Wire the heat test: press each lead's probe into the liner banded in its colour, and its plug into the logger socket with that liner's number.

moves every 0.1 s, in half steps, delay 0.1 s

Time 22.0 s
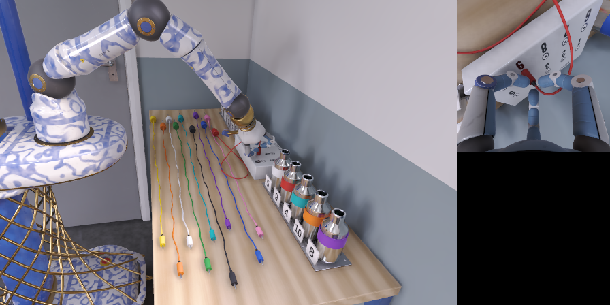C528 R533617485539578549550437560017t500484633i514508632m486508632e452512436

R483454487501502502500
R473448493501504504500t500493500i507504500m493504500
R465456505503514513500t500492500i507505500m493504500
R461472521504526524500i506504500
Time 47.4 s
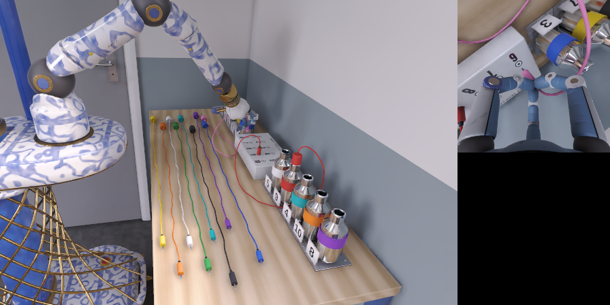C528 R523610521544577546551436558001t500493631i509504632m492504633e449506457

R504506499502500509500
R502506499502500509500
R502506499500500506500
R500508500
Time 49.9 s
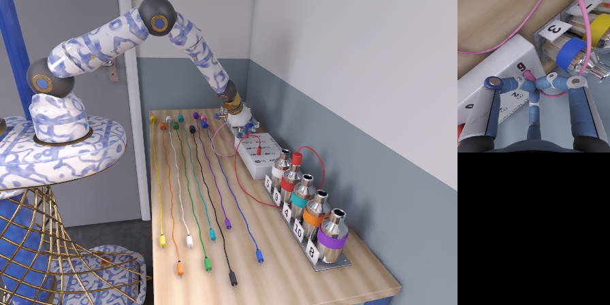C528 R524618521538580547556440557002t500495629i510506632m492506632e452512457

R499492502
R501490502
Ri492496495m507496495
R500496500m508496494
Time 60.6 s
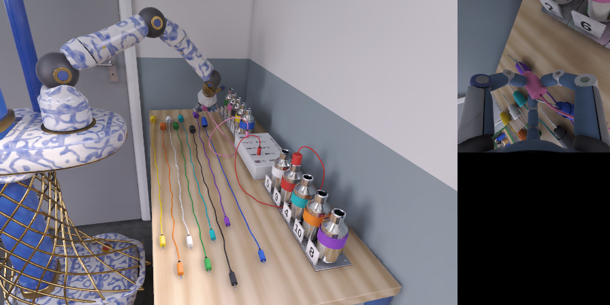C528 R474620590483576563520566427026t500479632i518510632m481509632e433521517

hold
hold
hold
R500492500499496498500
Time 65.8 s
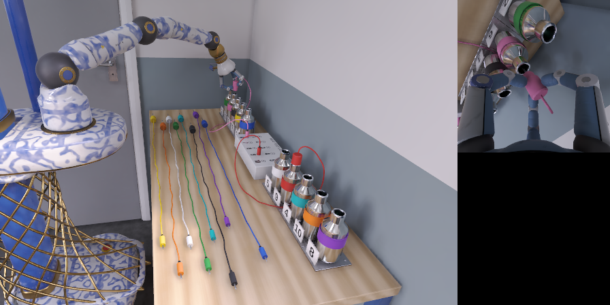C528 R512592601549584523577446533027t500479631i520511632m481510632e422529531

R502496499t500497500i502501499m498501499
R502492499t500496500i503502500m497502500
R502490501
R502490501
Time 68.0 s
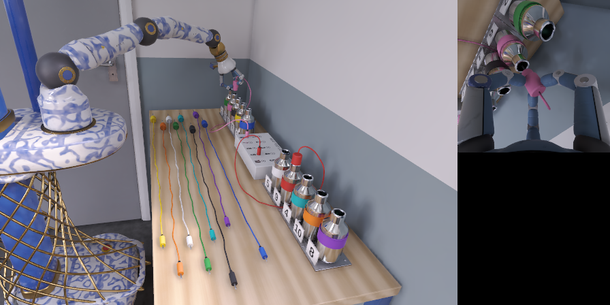C528 R512591601548585522578447534026t500477632i518510631m483508631e423530531

R504518501
R503526503
R505534503
R506540502
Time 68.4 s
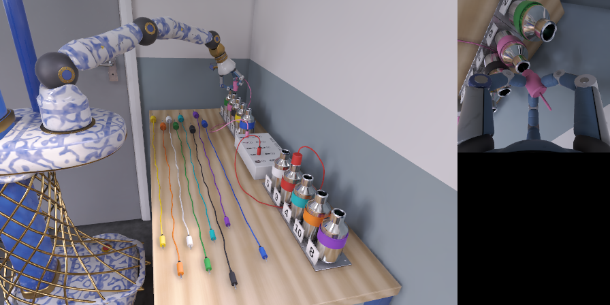C528 R512593601549584523577446534026t500478631i518511631m483509631e423530531

R504538501
R503536503
R505536503
R506536502
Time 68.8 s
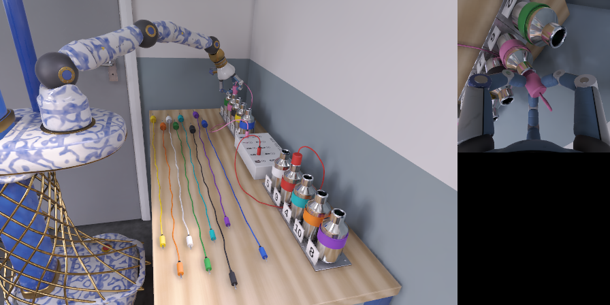C528 R512598601549584523577446534026t500478631i518511631m483509631e423532532

R506534502
R506530502
hold
hold
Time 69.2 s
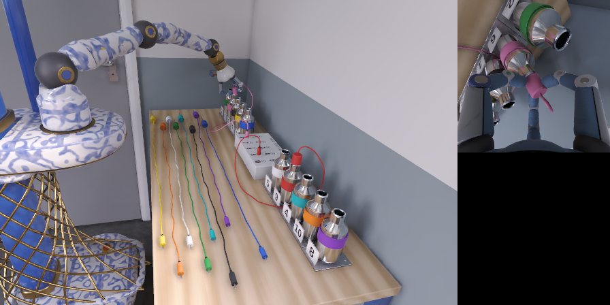C528 R512600601550584523577445534026t500479630i518512631m483510630e423533532

R506516502
R506506502t500516491i477486483m522487483
R506504502t500506497i491494495m509495495
R506504502t500500499i499500500m501500500
R506504502t500499499i500501500m500501500
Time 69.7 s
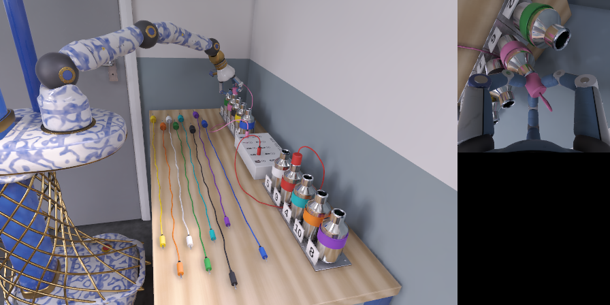C528 R512600601549584523577446534026t500478631i518511631m482509631e423533532

Rt500499499i500501500m499502500
Rt500498500i501502500m499502500
Rt500495501i504503500m495504500
Rt500494502i505503501m494505501
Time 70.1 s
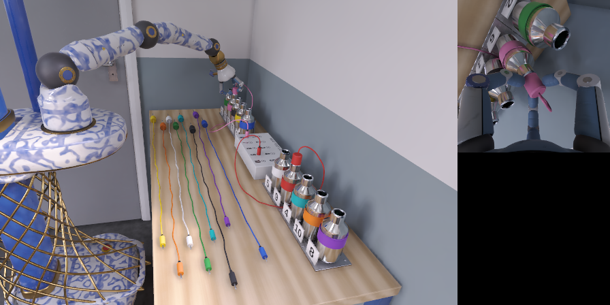C528 R512600601549584523577446534030t500476630i520512632m481510631e423533532

Rt500495502m495503501
Rt500495503
Rt500499502
R500500500i501500500
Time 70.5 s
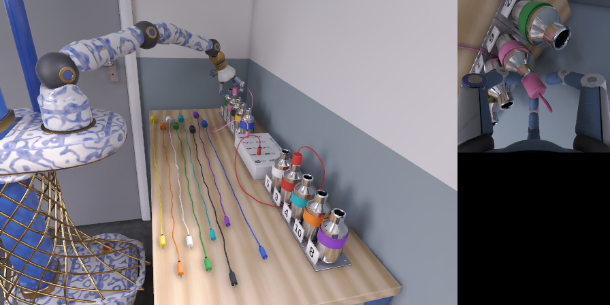C528 R512600601549584523577446533042t500470632i524515632m476514632e423533532

R498496499t500502500
R491480495
R482458489t500504499i498498500m502499500
R477444477500498500500t500506500i496497500m504498501e471432494
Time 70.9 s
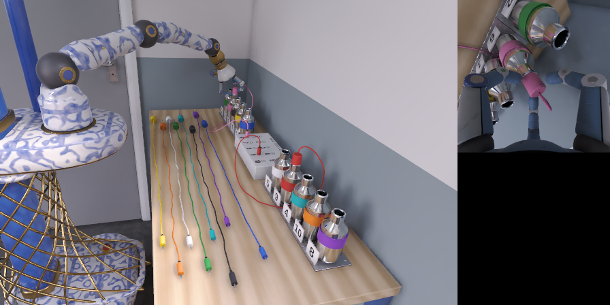C528 R512599601549584523577446533042t500471633i525515633m475514632e422531532

R475444462497496503500
R484466427490492506500t500504500i496498500m504498500
R493492397483486508500t500501499i497498499m503498498
R497506379480482511500t500508495i487492492m513492492
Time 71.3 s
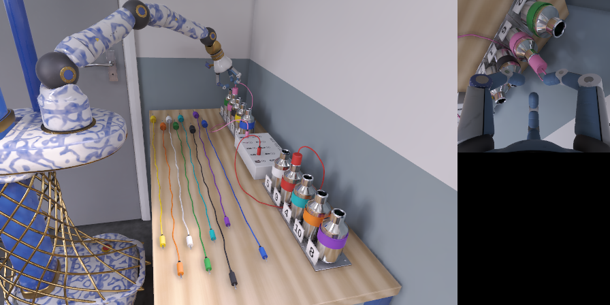C528 R507588591547585522577448538032t500476633i521512633m479512633e416514528

R497512371480482511500t500499500i499499500m501499500
R500514369480482511500t500507496i490494494m511494494
R500514369478482513500t500497503i505503504m495503504
R500514369478482513500
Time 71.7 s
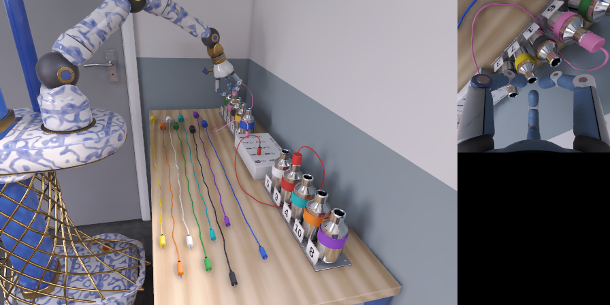C528 R506591563538591516573459555020t500480631i515508630m485508630e419501515

R500514369480482511500m493504504
R502514368480482511500
R504514371478482511500
R504514371478482511500e514492462
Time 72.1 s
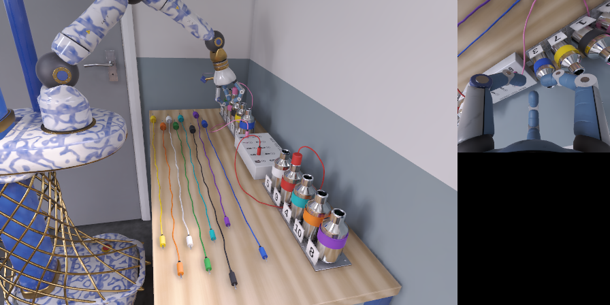C528 R506594534529595507567475570027t500478633i519510632m482510632e422495502

R504516371480484511500
R508514372480484511500
R510514372478482511500
R510516372478482511500
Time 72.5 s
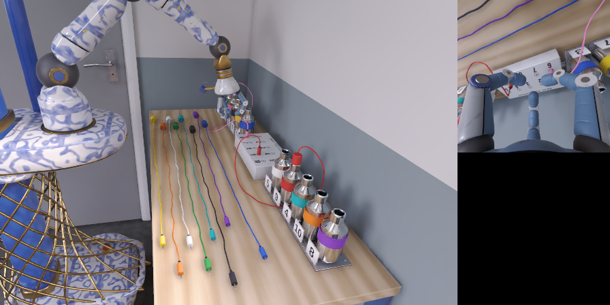C528 R506597505521598496558491581028t500478633i519511632m481511632e426493493

R511514373480482511500
R514514371480482511500
R515516374479482509500
R517514374479482509500
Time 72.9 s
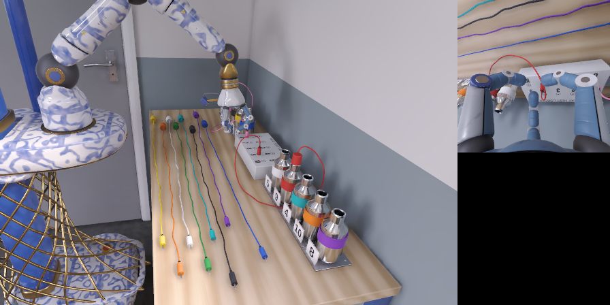C528 R509601477514598484546508588028t500478633i519511632m481511632e432495484

R519514375481482509500
R522516373481482509500
R522516373479482509500
R523516376479482509500e533538470
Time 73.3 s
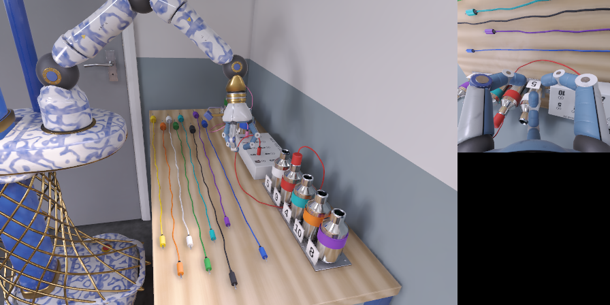C528 R513604448510595471532524592028t500478633i519511632m481511632e438501475

R523516376479482509500
R526516374481482509500
R526516374481482509500
R526516374480482507500
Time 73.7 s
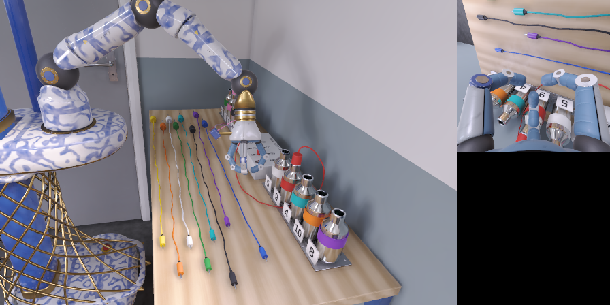C528 R517607420507591459517540590028t500478633i519511632m481511632e446510466

R524518378480482507500
R520532394480482507500
R517548413481482507500
R513564443481484507500
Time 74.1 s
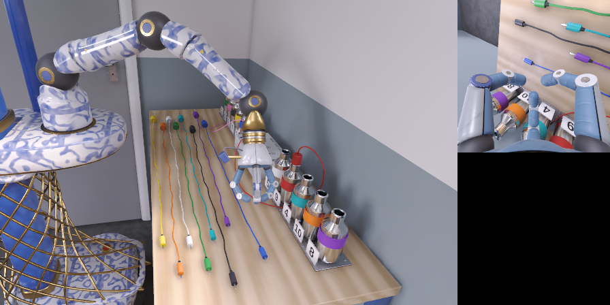C528 R522612393507585447501553585028t500478633i519511632m481511632e451523455

R508574469484486506500
R506562487489490503500
R503542495494494500500
R501522498496496499500
